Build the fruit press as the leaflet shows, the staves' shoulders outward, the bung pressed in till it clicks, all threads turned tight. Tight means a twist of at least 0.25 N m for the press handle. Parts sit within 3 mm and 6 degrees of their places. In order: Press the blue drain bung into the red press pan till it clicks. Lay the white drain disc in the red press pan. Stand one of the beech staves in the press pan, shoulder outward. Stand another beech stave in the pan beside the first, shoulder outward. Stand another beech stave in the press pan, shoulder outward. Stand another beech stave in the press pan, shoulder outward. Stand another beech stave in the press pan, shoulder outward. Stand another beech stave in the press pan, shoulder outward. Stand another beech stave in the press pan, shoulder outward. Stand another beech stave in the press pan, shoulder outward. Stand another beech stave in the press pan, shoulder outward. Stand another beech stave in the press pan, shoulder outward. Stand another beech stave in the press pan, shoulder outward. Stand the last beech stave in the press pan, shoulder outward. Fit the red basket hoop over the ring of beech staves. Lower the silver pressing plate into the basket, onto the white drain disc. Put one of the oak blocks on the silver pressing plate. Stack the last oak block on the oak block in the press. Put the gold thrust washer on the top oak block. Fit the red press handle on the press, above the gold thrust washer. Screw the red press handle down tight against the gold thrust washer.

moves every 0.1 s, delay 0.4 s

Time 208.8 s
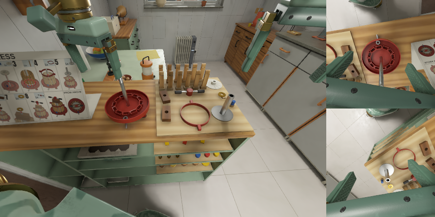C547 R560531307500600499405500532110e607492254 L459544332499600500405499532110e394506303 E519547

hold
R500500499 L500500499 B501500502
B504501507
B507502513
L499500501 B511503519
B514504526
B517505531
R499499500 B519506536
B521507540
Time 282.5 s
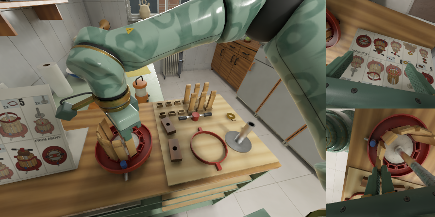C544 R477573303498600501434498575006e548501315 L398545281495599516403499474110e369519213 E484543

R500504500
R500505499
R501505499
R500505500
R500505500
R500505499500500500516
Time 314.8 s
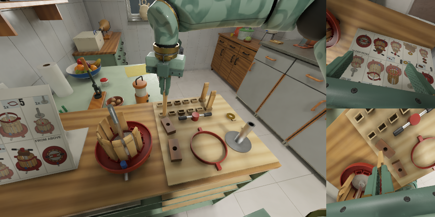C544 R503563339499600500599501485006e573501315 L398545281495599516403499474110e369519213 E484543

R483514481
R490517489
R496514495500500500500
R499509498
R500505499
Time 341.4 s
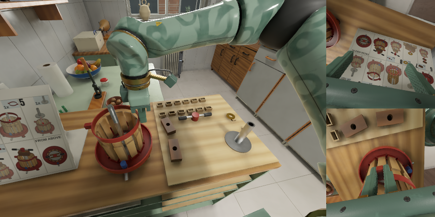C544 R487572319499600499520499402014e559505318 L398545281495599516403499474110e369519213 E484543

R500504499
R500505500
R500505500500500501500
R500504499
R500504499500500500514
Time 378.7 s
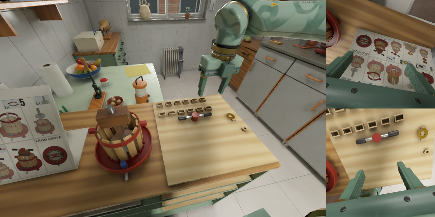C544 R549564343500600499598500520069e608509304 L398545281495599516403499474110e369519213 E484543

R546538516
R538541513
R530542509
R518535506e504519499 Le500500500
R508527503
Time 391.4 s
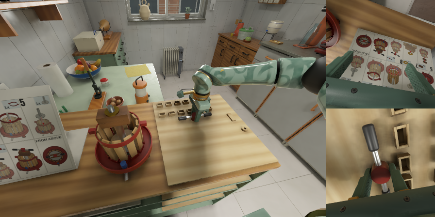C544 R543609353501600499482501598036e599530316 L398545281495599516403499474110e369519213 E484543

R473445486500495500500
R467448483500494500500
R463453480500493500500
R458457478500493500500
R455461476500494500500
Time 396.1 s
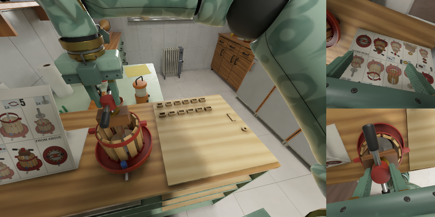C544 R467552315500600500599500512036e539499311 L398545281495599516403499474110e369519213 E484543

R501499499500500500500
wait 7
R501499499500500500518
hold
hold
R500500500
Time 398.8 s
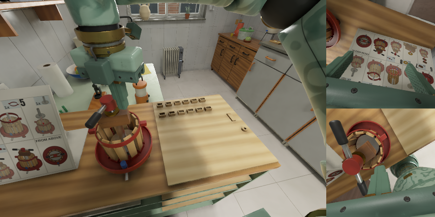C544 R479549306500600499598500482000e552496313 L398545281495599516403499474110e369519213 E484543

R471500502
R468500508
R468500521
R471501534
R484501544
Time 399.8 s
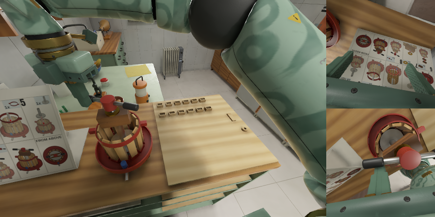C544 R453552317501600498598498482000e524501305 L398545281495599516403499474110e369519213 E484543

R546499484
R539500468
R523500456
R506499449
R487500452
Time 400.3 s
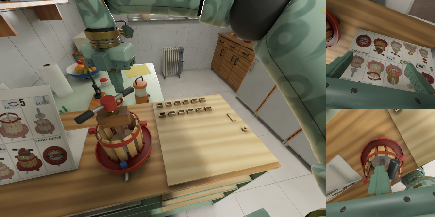C544 R473552328500600499598500482000e541500313 L398545281495599516403499474110e369519213 E484543

R471500459
R459500474
R452500491
R453501510
R459501527
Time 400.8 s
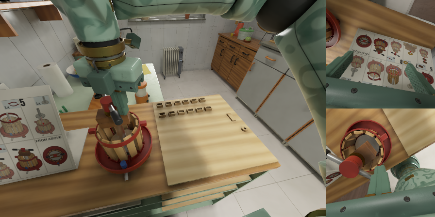C544 R477552305500600500598500482000e551497313 L398545281495599516403499474110e369519213 E484543

R474501540
R490500548
R509500548
R526500543
R540500530
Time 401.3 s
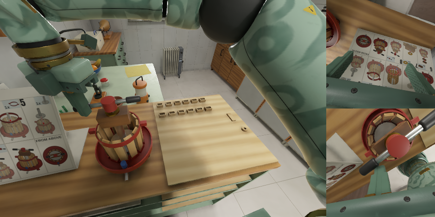C544 R454553309502600498598498482000e527500306 L398545281495599516403499474110e369519213 E484543

R548500513
R548499493
R544499476
R531499462
R515500452
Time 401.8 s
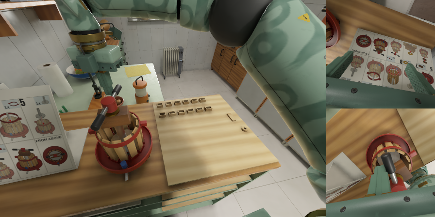C544 R465553329500600499598499482000e532502310 L398545281495599516403499474110e369519213 E484543

R496500451
R479500454
R464500467
R454500482
R452500501
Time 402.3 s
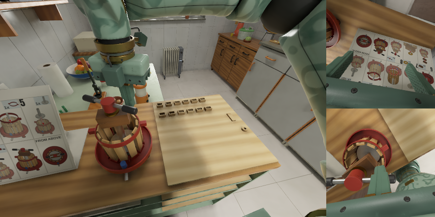C544 R481553312500600500598500482000e554498314 L398545281495599516403499474110e369519213 E484543

R455501518
R467501534
R481500546
R500500549
R517500547
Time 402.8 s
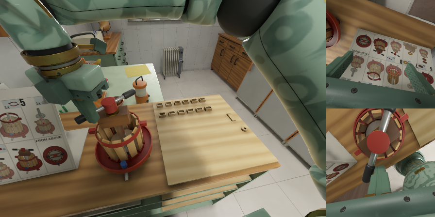C544 R460553303501600499598498482000e534498308 L398545281495599516403499474110e369519213 E484543

R534500537
R545500522
R549499503
R547499485
R537500468
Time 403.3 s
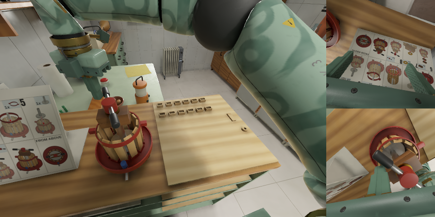C544 R458554326501600498598499482000e526503307 L398545281495599516403499474110e369519213 E484543

R524500456
R505499451
R488499451
R471500460
R458501473
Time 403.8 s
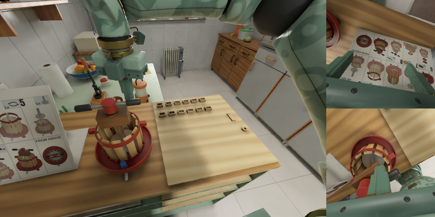C544 R481554318500600500598500482000e554498314 L398545281495599516403499474110e369519213 E484543

R452501491
R452500508
R460500526
R470501539
R487501547
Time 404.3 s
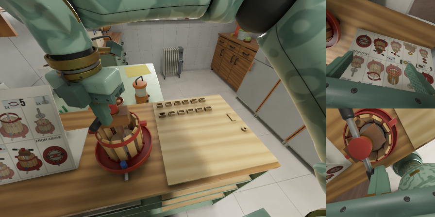C544 R467554301501600499598499482000e541497311 L398545281495599516403499474110e369519213 E484543

R504500551
R522500547
R535500537
R544499521
R548499506
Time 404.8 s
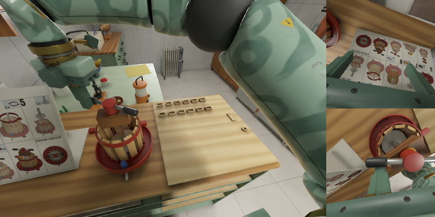C544 R452555319501600498598498482000e523502305 L398545281495599516403499474110e369519213 E484543

R540499495
R529499489
R517500489
R509500492
R505499495
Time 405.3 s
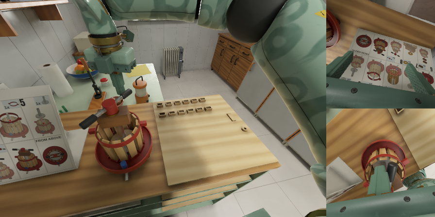C544 R473555331500600499598500482000e540501313 L398545281495599516403499474110e369519213 E484543

hold
hold
hold
hold
R502500497
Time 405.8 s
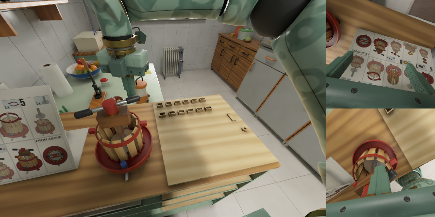C544 R480555327500600499598499482000e551499314 L398545281495599516403499474110e369519213 E484543

R503500496
R503500496
R504499495
R504499495
R504500496
R504500495
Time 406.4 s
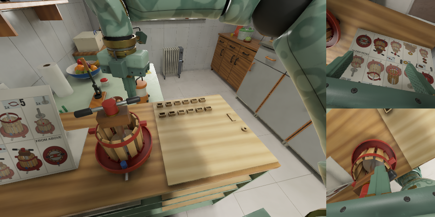C544 R480555327500600499598499482000e551499314 L398545281495599516403499474110e369519213 E484543

R504499495
R504499495
R504499494
R505499493
R505499493
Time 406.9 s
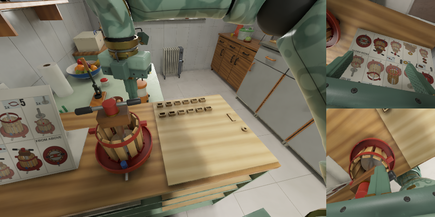C544 R482555325500600499598500482000e553499314 L398545281495599516403499474110e369519213 E484543

hold
R502499499
hold
R502499499500500500500
hold
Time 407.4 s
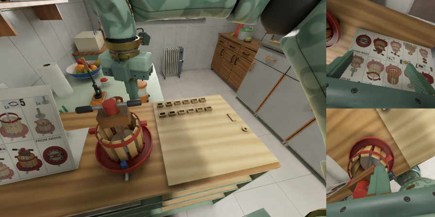C544 R482555323500600500598500482000e555498314 L398545281495599516403499474110e370519213 E484543

hold
hold
R498497503499500498500
R496491507499500498510
R496479506
R499467501500500500519
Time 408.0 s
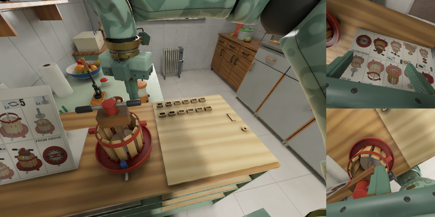C544 R482555323500600500598500482000e555499314 L398545281495599516403499474110e369519213 E484543

R505461491
R511462480500500500522
R518472466
R523483455500500500518
R526490451
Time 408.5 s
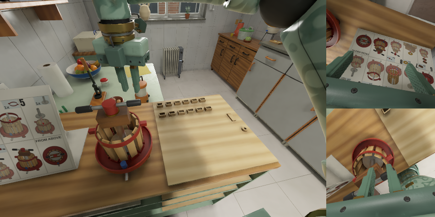C544 R481546326502600499598498482028e551495311 L398545281495599516403499474110e369519213 E484543

R525493453499500499509
R520496463
R513497475499500500503
R508498485
R505499490
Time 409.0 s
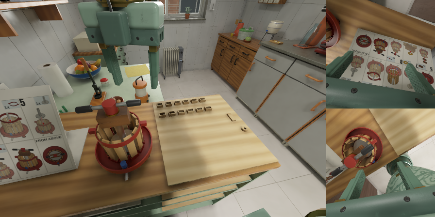C544 R492532304501600499598499482077e564485305 L398545281495599516403499474110e369519213 E484543

hold
R501500498
hold
hold
hold
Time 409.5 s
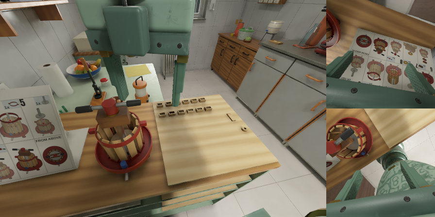C544 R497531294501600499598499482080e568485304 L398545281495599516403499474110e369519213 E484543

hold
hold
hold
hold
hold
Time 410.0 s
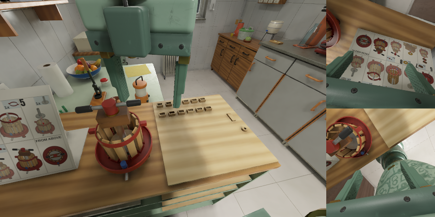C544 R498531293501600498598498482080e568485304 L398545281495599516403499474110e369519213 E484543

hold
hold
hold
hold
hold
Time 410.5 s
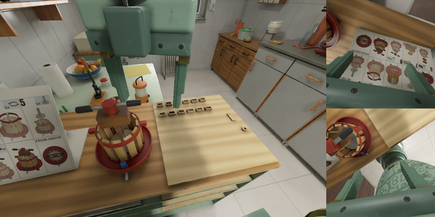C544 R498531293501600498598498482080e568485304 L398545281495599516403499474110e369519213 E484543

done
